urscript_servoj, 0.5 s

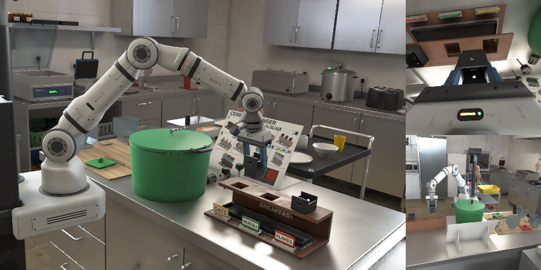R joints 38 35 81 11 56 -52, 588 -369 216, 21 3 -98, -14 99 0, 57. Torso joints 589. Base. Camera -387 -1312 641, 60 76 -25, 79 -61 5
servoj([0.6640, 0.6158, 1.4123, 0.1898, 0.9757, -0.9009])
rq_move(123)
set_torso([0.589])
set_base([0.000, 0.000, 0.0000])

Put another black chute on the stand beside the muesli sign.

servoj([0.7039, 0.6999, 1.3133, 0.1923, 0.9903, -0.9380])
rq_move(145)
set_base([0.000, 0.000, 0.0001])
